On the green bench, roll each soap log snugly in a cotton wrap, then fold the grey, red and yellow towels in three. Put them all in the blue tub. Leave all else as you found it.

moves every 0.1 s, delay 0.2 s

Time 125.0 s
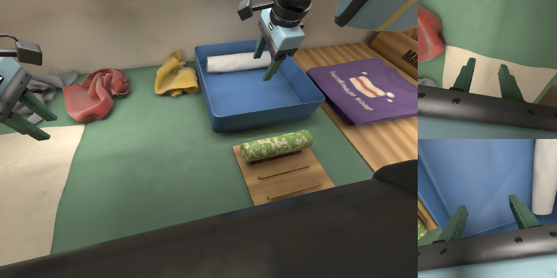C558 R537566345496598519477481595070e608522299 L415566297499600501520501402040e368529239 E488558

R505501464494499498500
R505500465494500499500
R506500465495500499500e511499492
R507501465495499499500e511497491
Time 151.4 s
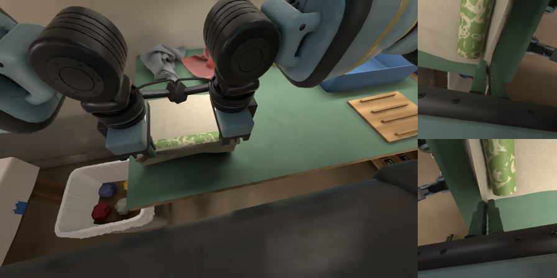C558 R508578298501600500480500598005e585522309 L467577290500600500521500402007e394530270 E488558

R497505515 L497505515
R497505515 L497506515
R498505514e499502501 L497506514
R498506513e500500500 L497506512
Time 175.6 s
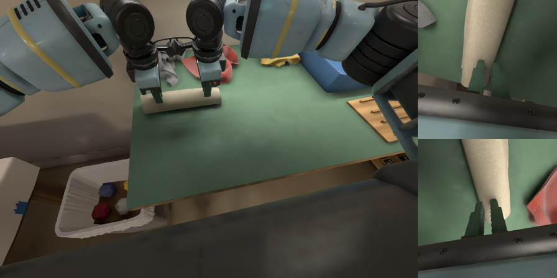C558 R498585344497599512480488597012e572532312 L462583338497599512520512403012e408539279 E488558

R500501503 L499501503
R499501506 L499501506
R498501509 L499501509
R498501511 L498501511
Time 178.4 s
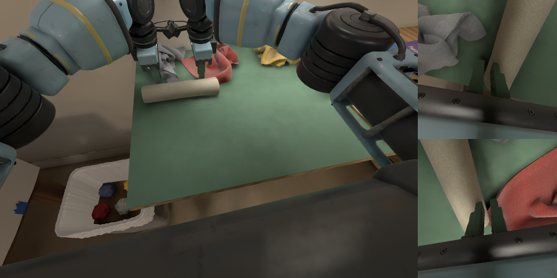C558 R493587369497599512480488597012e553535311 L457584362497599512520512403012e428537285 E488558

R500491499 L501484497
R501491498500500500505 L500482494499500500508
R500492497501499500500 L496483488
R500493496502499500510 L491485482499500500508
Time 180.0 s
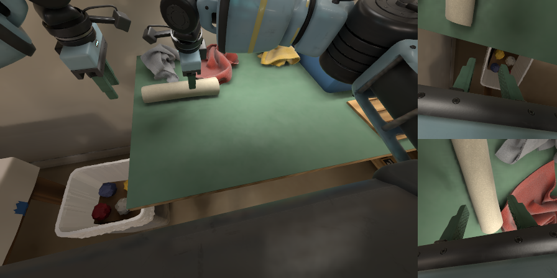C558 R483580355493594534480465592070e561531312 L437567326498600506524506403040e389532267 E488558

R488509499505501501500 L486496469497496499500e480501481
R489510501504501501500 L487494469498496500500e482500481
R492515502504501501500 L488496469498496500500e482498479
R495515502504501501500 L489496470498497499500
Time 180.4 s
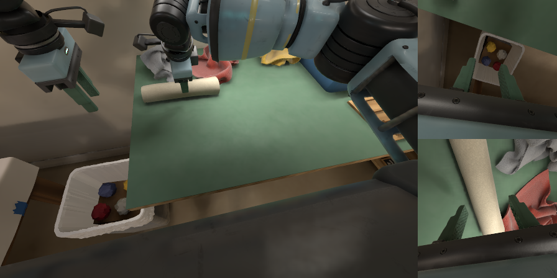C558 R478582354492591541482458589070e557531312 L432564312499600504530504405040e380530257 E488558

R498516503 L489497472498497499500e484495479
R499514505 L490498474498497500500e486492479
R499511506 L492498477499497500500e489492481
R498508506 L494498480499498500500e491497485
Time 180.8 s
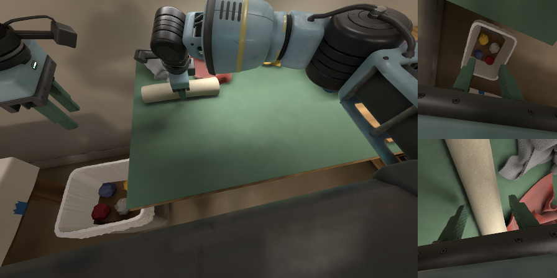C558 R477589356492589544483455588070e556534312 L427563299499600501534501406040e373528248 E488558

R499510505 L495500483498498500500
R500506504 L496499488
L498500493
R500501501
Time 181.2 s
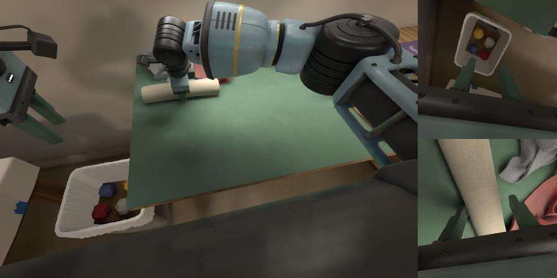C558 R476592358492589544483455588070e555537312 L425563292499600500537500407040e370528242 E488558

hold
R500500500500500500496
hold
R500500500500500500496
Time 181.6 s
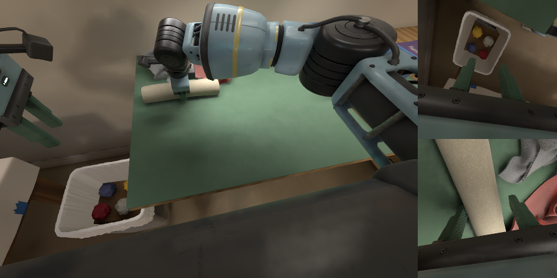C558 R476593358492589544483455588066e555537312 L425563291499600500537500407040e369528242 E488558

R500500500
R500500500500500500496
hold
R500500500500500500496
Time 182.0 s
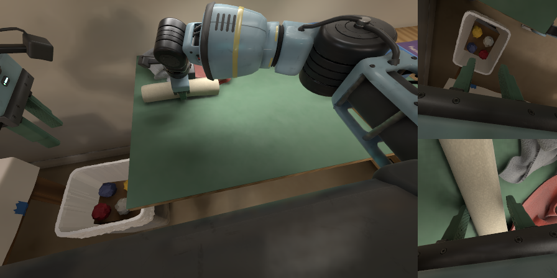C558 R476593358492589544483455588058e555537312 L425563291499600500537500407040e369528242 E488558

hold
R500500500500500500496
hold
R500500500500500500496
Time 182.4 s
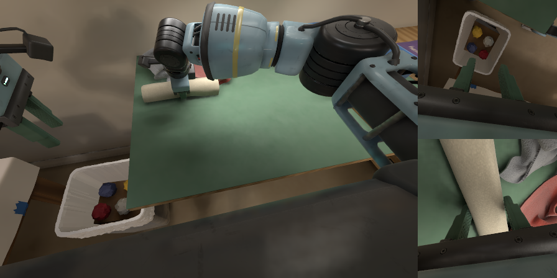C558 R476593358492589544483455588053e555537312 L425563291499600500537500407040e369528242 E488558

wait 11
R500493499
R501485498
R502477497501499500500
R503471496501498500500
R507468496
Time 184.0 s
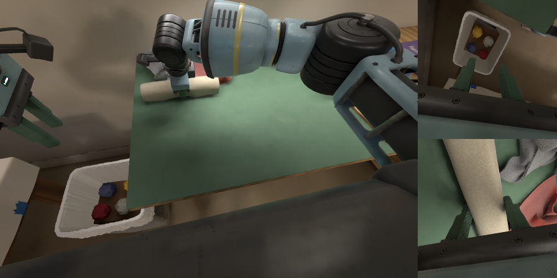C558 R476589357492589544483455588053e556534312 L425563291499600500537500407040e369528242 E488558

R514468497500499500500
R522471500e521484500
R529474502e527483499
R534479504
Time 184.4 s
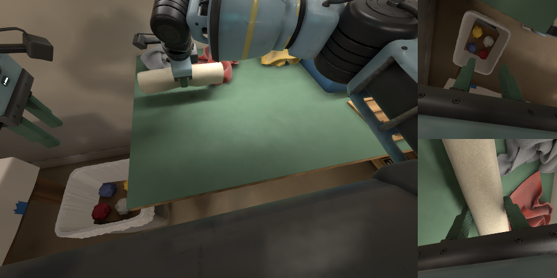C558 R481576356491589544481455587053e562528312 L425563291499600500537500407040e369528242 E488558

R535483505
R537488506
R537492507
R538496508
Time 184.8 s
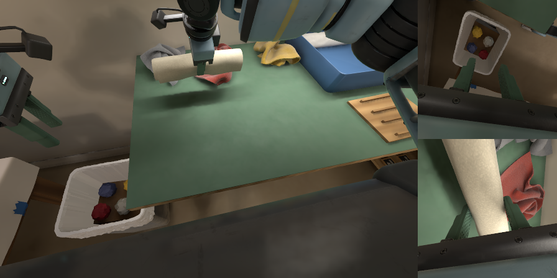C558 R496567358491589545481454587053e576524311 L425563291499600500537500407040e369528242 E488558

R538497508e533500492
R538497509e529499492
R538496509e528500491
R537497509e528502490
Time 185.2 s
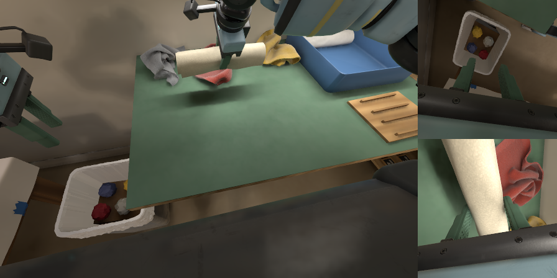C558 R512566362491589545481454587053e590525307 L425563291499600500537500407040e369528242 E488558

R535498509e525501490
R531498509
R527499508
R521499506
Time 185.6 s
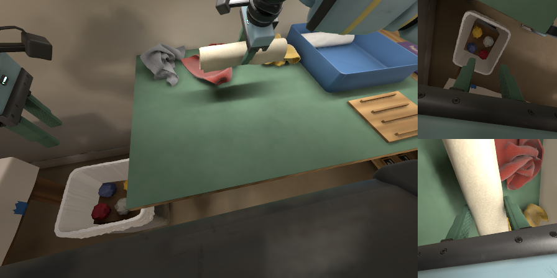C558 R528566366491589545481455587053e601526303 L425563291499600500537500407040e369528242 E488558

R516498505
R509498503
hold
hold
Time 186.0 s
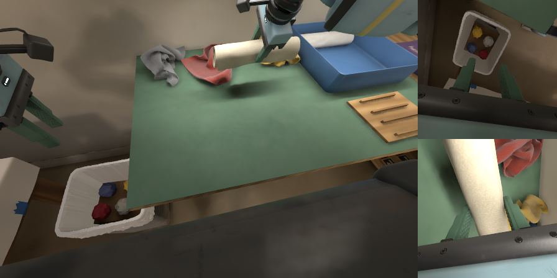C558 R536566369491589545481455587053e605527301 L425563291499600500537500407040e369528242 E488558

hold
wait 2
B500499500
B500498500
B500497500
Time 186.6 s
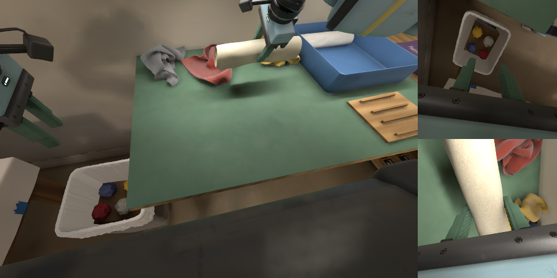C558 R537565369491589545481455587053e605527302 L425563291499600500537500407040e369528242 E488558

B501496500
B501494500
B501493500
B500493500
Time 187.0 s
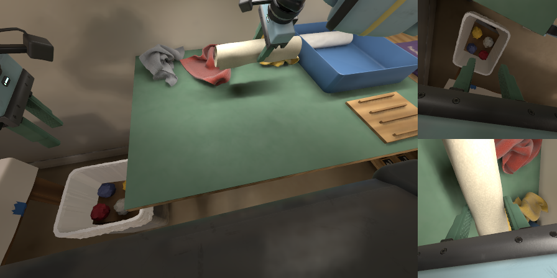C558 R537565369491589545481455587053e605527302 L425563291499600500537500407040e369528242 E488558

B500492500
B501492500
B501491500
B501490500
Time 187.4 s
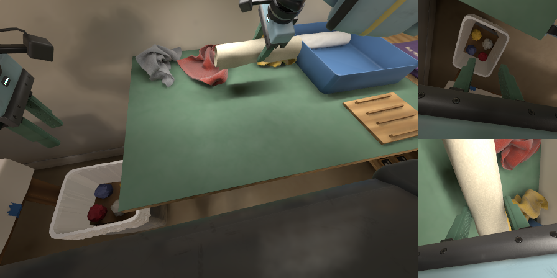C558 R537565369491589545481455587053e605527302 L425563291499600500537500407040e369528242 E488558

B501490500
B501490500
B501489500
B501489500
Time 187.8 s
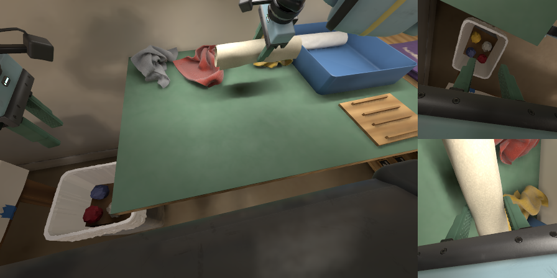C558 R537565369491589545481455587053e605527302 L425563291499600500537500407040e369528242 E488558

B501490500
B501490500
B501490500
B501490500
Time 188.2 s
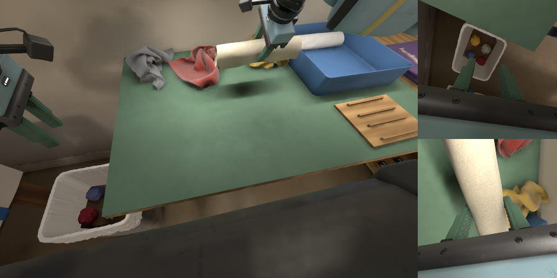C558 R537565369491589545481455587053e605527302 L425563291499600500537500407040e369528242 E488558

B501491500
B501492500
B501493500
B501494500
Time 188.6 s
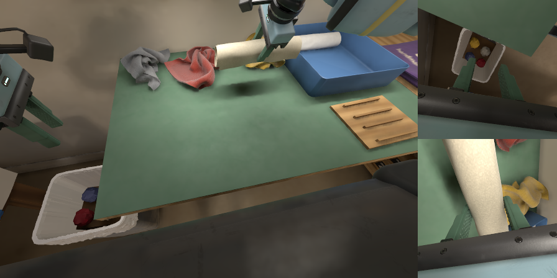C558 R537565369491589545481455587053e605527302 L425563291499600500537500407040e369528242 E488558

B501494500
B500495500
B500496500
hold
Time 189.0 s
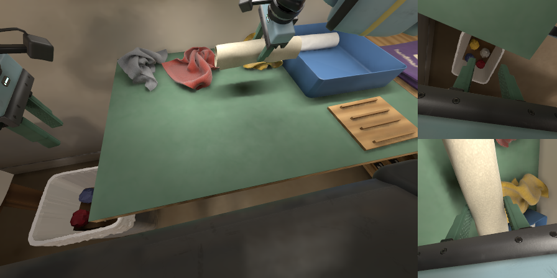C558 R537566369491589544481455587053e605527301 L425563291499600500537500407040e369528242 E488558

B500499500
L499500500
B501499500
B501498500
B500496500
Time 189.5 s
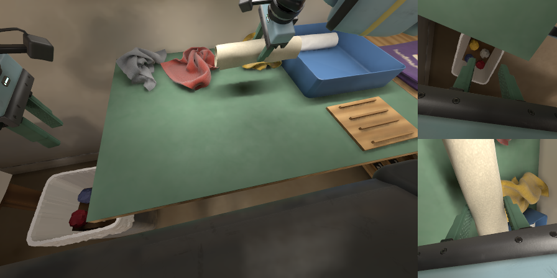C558 R537565369491589545481455587053e605527302 L424563291499600500537500407040e369528242 E488558

B500495500
B500495500
B501494500
B501493500
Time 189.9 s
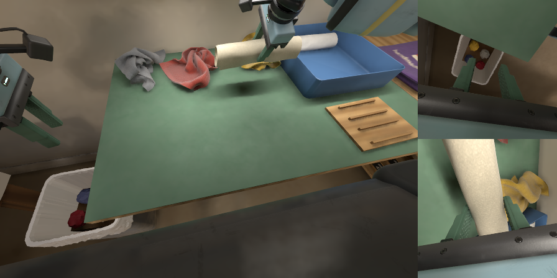C558 R537565369491589545481455587053e605527302 L424563291499600500537500407040e369528242 E488558

B501492500
B501491500
B501490500
B501490500
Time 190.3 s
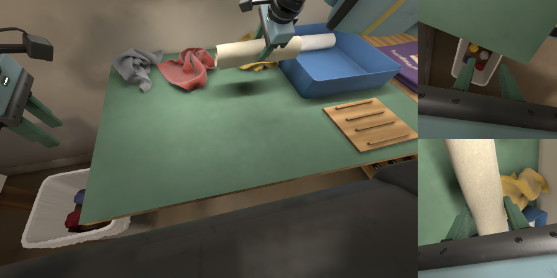C558 R537565369491589545481455587053e606527302 L424563291499600500537500407040e370528242 E488558

B501490500
B501490500
B501490500
B501489500
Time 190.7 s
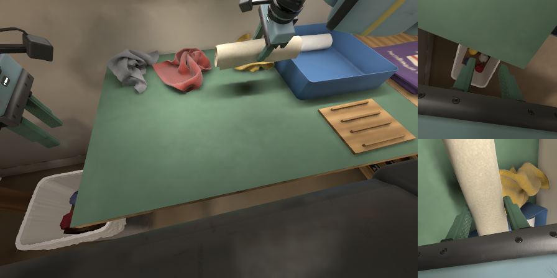C558 R537565369491589545481455587053e606527302 L424563291499600500537500407040e370528242 E488558

B501489500
B501490500
B501491500
B501492500
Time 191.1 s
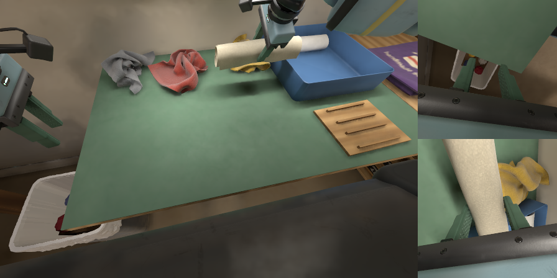C558 R537566369491589545481455587053e605527302 L424563291499600500537500407040e370528242 E488558

B501492500
B501492500
B500493500
B500495500
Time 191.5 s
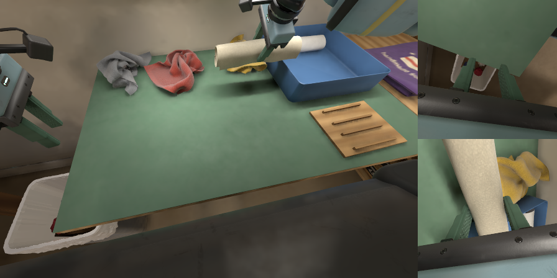C558 R537565369491589545481455587053e606527302 L424563291499600500537500407040e370528242 E488558

B500496500
B501497500
hold
B500499500
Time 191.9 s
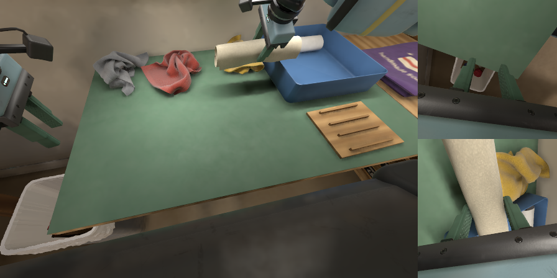C558 R537565369491589545481455587053e605527302 L424563291499600500537500407040e369528242 E488558

hold
B500498500
B500497500
B501496500
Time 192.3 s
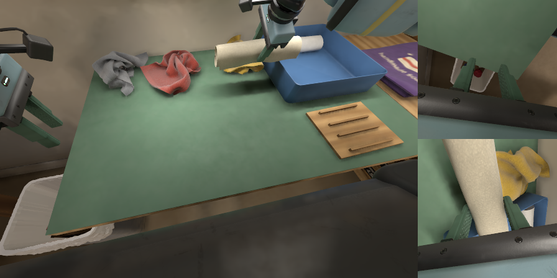C558 R537565369491589545481455587053e605527302 L424563291499600500537500407040e369528242 E488558

B501495500
B501494500
B500493500
B500492500
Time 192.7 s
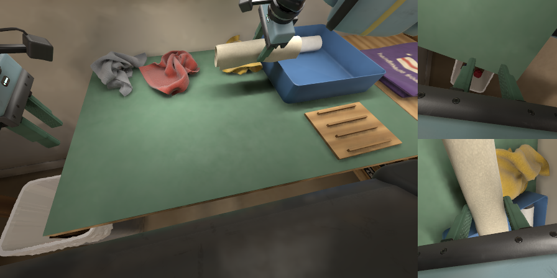C558 R537565369491589545481455587053e606527302 L424563291499600500537500407040e370528242 E488558

B501491500
B501491500
B501491500
B501490500
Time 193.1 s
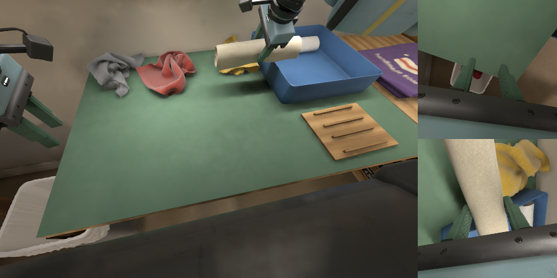C558 R537565369491589545481455587053e606527302 L424563291499600500537500407040e370528242 E488558

B501489500
B501489499
B501490499
B501490500
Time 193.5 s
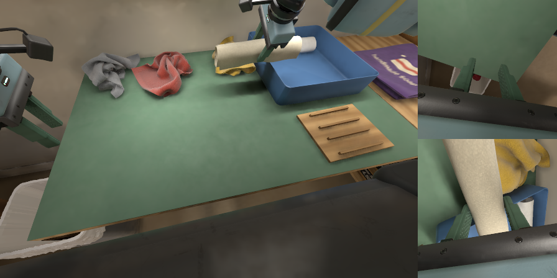C558 R537565369491589545481455587053e606527302 L424563291499600500537500407040e370528242 E488558

B501490501
B501490500
B501491500
B501492500
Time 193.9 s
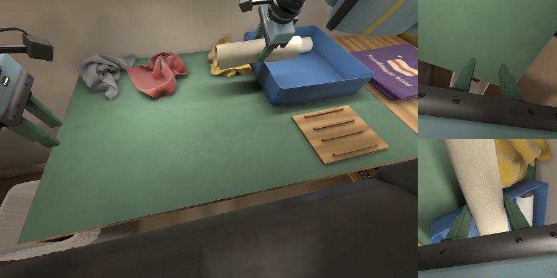C558 R537565369491589545481455587053e606527302 L424563291499600500537500407040e370528242 E488558

B501492500
B501493500
B501494500
B500495500
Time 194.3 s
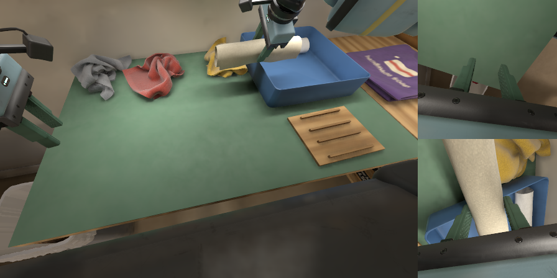C558 R537565369491589545481455587053e606527302 L424563291499600500537500407040e370528242 E488558

B500496500
hold
B500499500
hold
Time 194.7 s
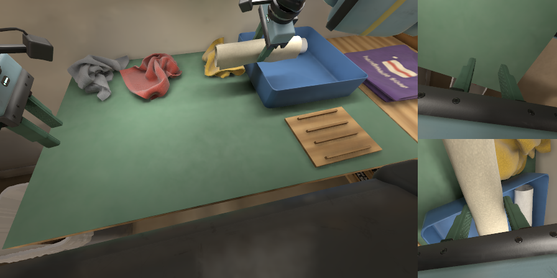C558 R537565369491589545481455587053e605527302 L424563291499600500537500407040e369528242 E488558

B500499500
B501498500
B501496500
B501495500
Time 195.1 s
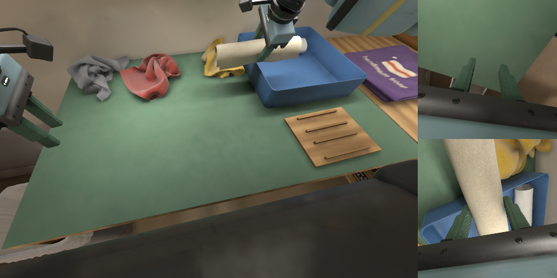C558 R537565369491589545481455587053e605527302 L424563291499600500537500407040e369528242 E488558

B500495500
B500494500
B501493500
B501492500
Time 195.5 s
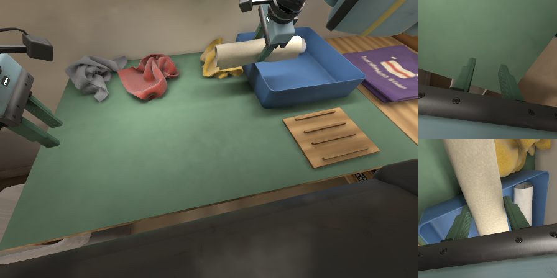C558 R537566369491589545481455587053e605527302 L424563291499600500537500407040e370528242 E488558

B501491500
B501490500
B501490500
B501490500
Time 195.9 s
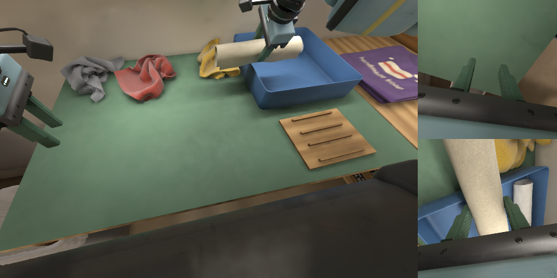C558 R537565369491589545481455587053e606527302 L424563291499600500537500407040e370528242 E488558

B501489500
B501489500
B501490500
B501490500
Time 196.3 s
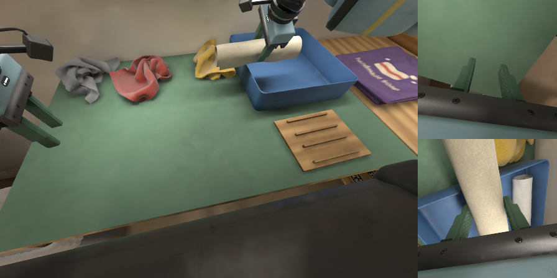C558 R537565369491589545481455587053e606527302 L424563291499600500537500407040e370528242 E488558

B501490500
B501491500
B501491500
B501492500
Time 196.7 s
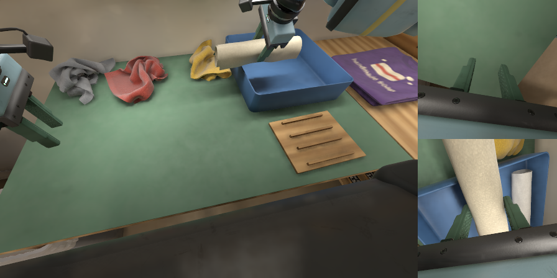C558 R537565369491589545481455587053e606527302 L424563291499600500537500407040e370528242 E488558

B501493500
B500493500
B500494500
B501496500
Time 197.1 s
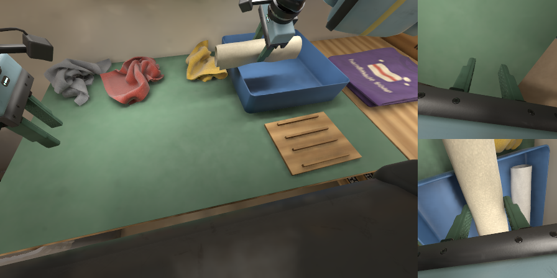C558 R537565369491589545481455587053e605527302 L424563291499600500537500407040e370528242 E488558

B501497500
hold
hold
B500499500
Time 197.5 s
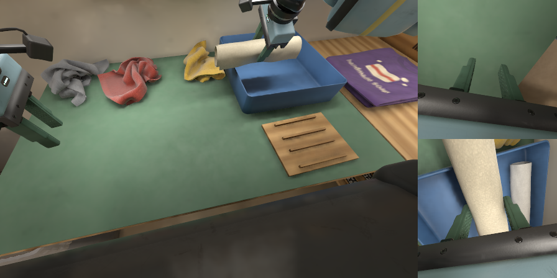C558 R537566369491589544481455587053e605527301 L424563291499600500537500407040e369528242 E488558

B500498500
B500497500
B500497499
B500496500
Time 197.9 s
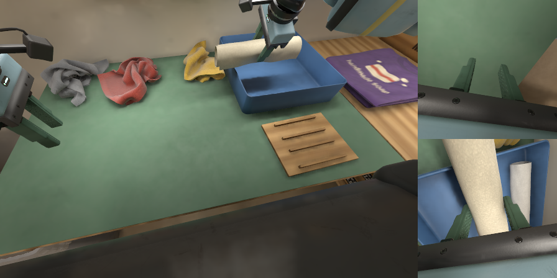C558 R537565369491589545481455587053e605527302 L424563291499600500537500407040e369528242 E488558

B501495500
B501493500
B501493500
B501492500
